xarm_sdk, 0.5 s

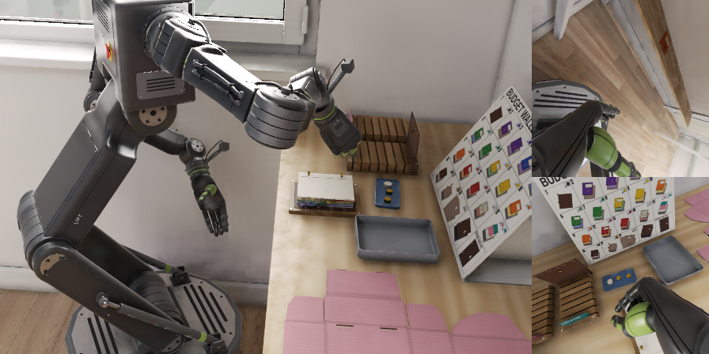R 419 -269 911, 39 61 -69, 41 -79 -46, 0, tips 15 37 125, 16 57 126, 7 44 74, -10 40 66, -21 39 59. L 175 -23 607, -40 -91 -8, -52 16 84, 96, tips 15 12 123, 21 -106 124, 4 -106 125, -13 -107 122, -28 -104 102. Base. Camera -338 -1427 1616, 37 78 -51, 91 -41 3
right.set_servo_cartesian([419.2, -269.2, 911.4, -146.1, -34.1, 7.1])
right.set_gripper_position(0)
right.move_thumb(14.6, 36.6, 124.7)
right.move_index(16.0, 57.2, 126.0)
right.move_middle(6.6, 43.9, 74.4)
right.move_ring(-9.7, 40.1, 65.9)
right.move_little(-21.4, 39.4, 59.3)
left.set_servo_cartesian([175.0, -23.4, 607.2, 95.3, -32.6, -26.3])
left.set_gripper_position(850)
left.move_thumb(15.0, 12.0, 123.1)
left.move_index(21.1, -105.7, 124.2)
left.move_middle(4.0, -106.2, 125.3)
left.move_ring(-12.6, -106.9, 121.5)
left.move_little(-28.2, -104.4, 102.2)
base.move(0.0, 0.0, 0.0)

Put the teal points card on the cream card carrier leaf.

right.set_servo_cartesian([469.3, -228.4, 890.7, -161.3, -40.9, 33.3])
right.move_thumb(14.8, 36.8, 124.7)
right.move_index(16.0, 57.1, 126.0)
right.move_middle(6.6, 44.0, 74.5)
right.move_ring(-9.8, 40.8, 65.4)
right.move_little(-20.7, 38.9, 59.3)
left.set_servo_cartesian([175.0, -23.4, 607.3, 95.3, -32.6, -26.3])
base.move(0.1, 0.1, 0.0)
